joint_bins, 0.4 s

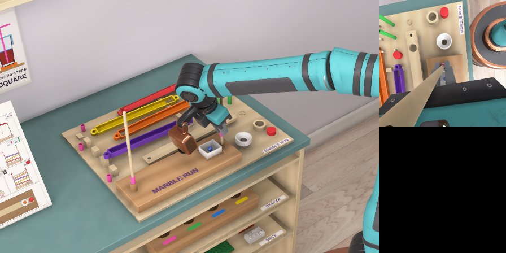R joints -26 -6 115 -23 83 -61, 526 133 99, 1 -42 -91, -100 -3 0, 11. Camera -530 1051 1209, 63 -48 -62, -63 -77 -4

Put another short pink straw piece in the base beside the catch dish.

128 129 132 128 123 130 18
